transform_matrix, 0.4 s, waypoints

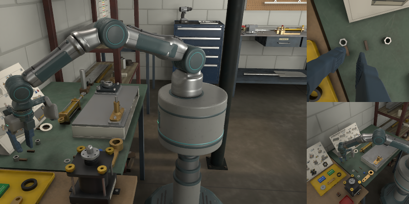R 645 413 880, 14 -10 -98, -50 -87 2, 28. Base. Camera 69 1198 1441, 10 -91 -41, -99 -11 0
matrix: 0.855 -0.499 0.141 0.645 -0.489 -0.866 -0.101 0.413 0.172 0.017 -0.985 0.880; gripper: 0.028
base: 0.000 0.000 0.000

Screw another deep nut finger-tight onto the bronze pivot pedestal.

matrix: 0.981 0.001 0.194 0.694 0.003 -1.000 -0.012 0.419 0.194 0.012 -0.981 0.870
